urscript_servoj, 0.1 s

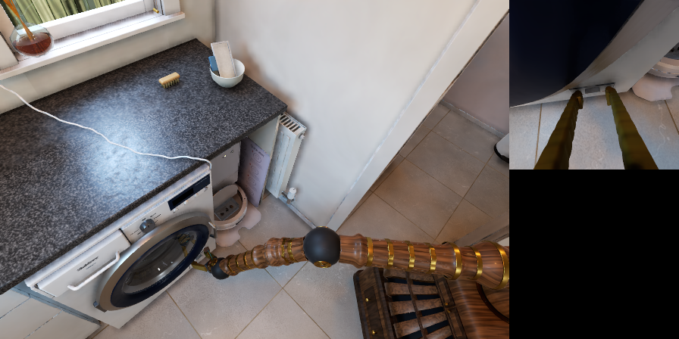R joints 8 95 52 106 -20 -74, 1167 -260 127, 38 -39 -84, -71 -70 0, 62. Camera 1001 256 1712, -6 -59 -81, -100 -2 9
servoj([0.1331, 1.6541, 0.9111, 1.8522, -0.3517, -1.2954])
rq_move(142)

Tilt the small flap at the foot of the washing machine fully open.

servoj([0.1330, 1.6541, 0.9110, 1.8547, -0.3520, -1.2973])
rq_move(191)
